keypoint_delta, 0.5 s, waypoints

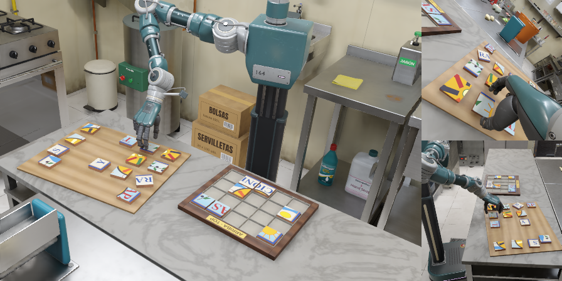R -163 850 1374, 0 100 -1, -41 0 -91, 62, tips 15 8 125, 24 86 126, 7 85 126, -10 40 66, -21 39 60. Base. Camera 897, 3 52 85, 100 -6 0

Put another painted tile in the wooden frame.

R501523498500500505496500497t500501500i500499500m500499500r500500500l501500499
